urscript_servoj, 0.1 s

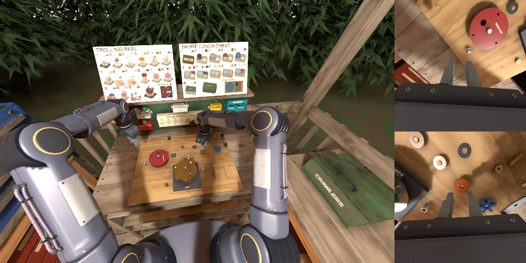R joints -1 52 17 77 -37 63 -19, 561 -120 89, -1 0 -100, 78 -62 -1, 26. L joints 1 38 1 72 -22 72 -33, 565 262 184, 0 0 -100, -64 -77 0, 21. Torso joints 566. Base. Camera 56 -11 723, 71 -10 -70, -14 -99 0
servoj([-0.0102, 0.9023, 0.2998, 1.3411, -0.6507, 1.1047, -0.3361]) # right
rq_move(195) # right
servoj([0.0234, 0.6615, 0.0245, 1.2490, -0.3886, 1.2504, -0.5765]) # left
rq_move(205) # left
set_torso([0.566])
set_base([0.000, 0.000, 0.0000])

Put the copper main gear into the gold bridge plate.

servoj([0.0082, 0.9228, 0.3114, 1.3348, -0.6757, 1.0903, -0.3190]) # right
servoj([0.0231, 0.6604, 0.0247, 1.2485, -0.3883, 1.2523, -0.5768]) # left
set_base([0.000, 0.000, 0.0002])
